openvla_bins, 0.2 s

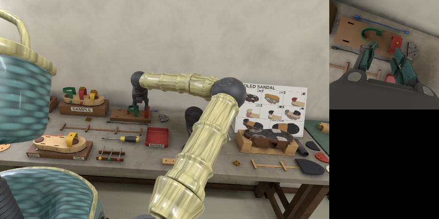R -140 -25 1256, -7 52 85, 100 7 4, 49. Base. Camera 787, 7 -84 -53

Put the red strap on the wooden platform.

144 123 144 127 128 127 111 128 128 128
